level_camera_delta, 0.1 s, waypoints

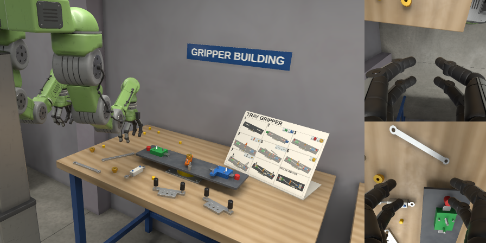R -236 553 1375, 0 100 -1, 46 1 89, 86, tips 19 -54 147, 18 48 147, -18 48 147, -18 -47 146. L -603 525 1475, 0 100 0, -47 0 -88, 30, tips 19 23 146, 18 -23 146, -18 -23 146, -18 23 147. Base. Camera 1534, 1 32 95, 100 -4 0

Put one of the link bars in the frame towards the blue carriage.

R472505506501483500476t500511498i500484484m500483484r500517485 L500500500500500500501t500500500i500500500m500500500r500499500 B500500500
